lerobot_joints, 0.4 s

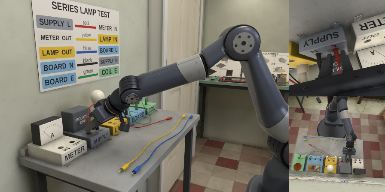R joints -24 36 73 -36 30 47, 682 203 65, 74 0 -68, -2 100 -1, 22. Torso joints 291. Base. Camera 156 805 356, 45 -86 -22, -89 -46 0
{"j1.pos": -23.8, "j2.pos": 36.5, "j3.pos": 72.9, "j4.pos": -35.5, "j5.pos": 30.5, "j6.pos": 47.0, "grip.pos": 20, "t1.pos": 291.2, "forward.pos": 0.0, "left.pos": 0.0, "turn_left.pos": 0.0}

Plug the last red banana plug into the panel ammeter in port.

{"j1.pos": -21.4, "j2.pos": 29.2, "j3.pos": 70.4, "j4.pos": -18.2, "j5.pos": 46.7, "j6.pos": 20.7, "grip.pos": 20, "t1.pos": 291.2, "forward.pos": 0.0, "left.pos": 0.1, "turn_left.pos": 0.0}
